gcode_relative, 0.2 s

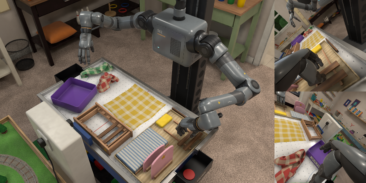R 451 -338 195, -1 1 -100, 83 56 0, 96, tips 17 -13 122, 29 106 123, 6 107 125, -18 107 121. L 420 372 45, 1 1 -100, 2 100 1, 25, tips 17 -26 123, 25 -67 124, 6 -68 124, -14 -68 121. Base. Camera 1115 752 1070, -50 -52 -69, -70 72 -4

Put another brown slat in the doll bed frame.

T2 G91 G1 X1.1 Y0.3 Z-3.4 A0.0 B0.0 C0.0 S25.2
